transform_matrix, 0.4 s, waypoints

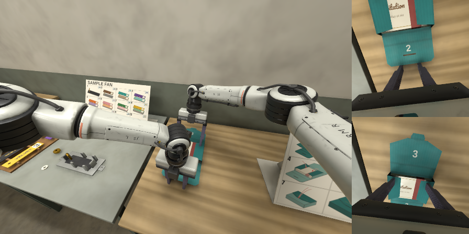R 547 -180 39, -20 12 -97, -51 -86 0, 108. L 366 -71 19, 3 -1 -100, -51 -86 0, 50. Base. Camera 152 -19 502, 79 -18 -59, -22 -97 0
right matrix: 0.839 -0.507 -0.200 0.547 -0.493 -0.862 0.119 -0.180 -0.233 -0.002 -0.973 0.039; gripper: 0.108
left matrix: 0.862 -0.507 0.026 0.366 -0.507 -0.862 -0.010 -0.071 0.027 -0.004 -1.000 0.019; gripper: 0.050
base: 0.000 0.000 0.000

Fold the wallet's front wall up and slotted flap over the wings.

right matrix: 0.837 -0.506 -0.205 0.547 -0.492 -0.862 0.119 -0.181 -0.237 0.001 -0.971 0.027
left matrix: 0.858 -0.506 0.088 0.376 -0.503 -0.863 -0.053 -0.076 0.103 0.001 -0.995 0.038
